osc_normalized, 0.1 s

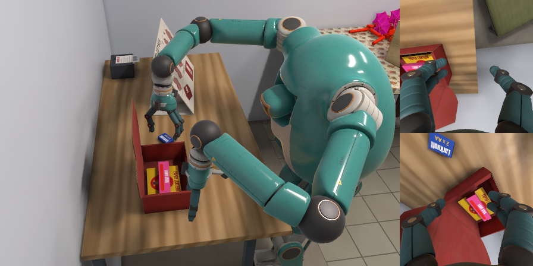R 514 -69 132, 5 13 -99, -85 53 3, 79, tips 0 -49 146, 12 48 147, -12 48 146. L 458 275 160, 13 -8 -99, 18 98 -5, 81, tips 0 54 146, 12 -44 147, -12 -44 147. Base. Camera 528 935 915, -11 -78 -62, -99 14 0

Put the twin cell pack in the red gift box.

[-0.007, -0.115, -0.005, -0.045, 0.024, -0.146, -0.27, 0.000, 0.000, 0.000, 0.000, 0.000, 0.000, 0.000, 0.000, 0.000, 0.000, 0.000, 0.000, 0.000, 0.000, 0.000, 0.03, 0.000, -0.016, 0.000, 0.000, 0.022, 0.000, 0.000, 0.023, 0.000, 0.000, 0.000, 0.000]
